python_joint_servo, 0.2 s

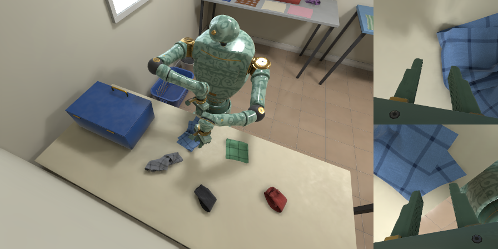R joints 113 16 -102 113 -117 88 -77, 429 3 73, 7 8 -99, -51 -85 -11, 36. L joints 91 17 -69 74 108 -113 49, 630 78 78, 11 -11 -99, -65 -76 1, 36. Torso joints 203. Base. Camera 1087 205 960, -51 -23 -83, -43 90 1
right.servo_j([1.968, 0.271, -1.775, 1.974, -2.041, 1.536, -1.349])
right.gripper.move(0.036)
left.servo_j([1.580, 0.301, -1.207, 1.290, 1.883, -1.979, 0.855])
left.gripper.move(0.036)
torso.move(0.203)
base.move(0.000, 0.000, 0.000)

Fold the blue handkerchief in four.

right.servo_j([1.991, 0.190, -1.803, 1.948, -2.046, 1.536, -1.446])
left.servo_j([1.591, 0.270, -1.229, 1.264, 1.852, -1.955, 0.974])
